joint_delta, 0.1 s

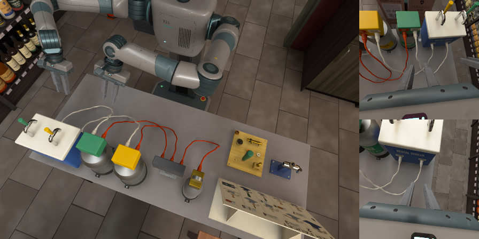R joints 109 69 -98 114 -95 84 -135, 595 -420 212, 34 -3 -94, 0 -100 4, 32. L joints 105 3 -82 93 -94 86 -87, 596 -156 286, 33 -20 -92, -1 -98 21, 32. Torso joints 641. Base. Camera 967 268 1081, -43 -11 -90, -33 94 4

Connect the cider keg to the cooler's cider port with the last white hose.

done
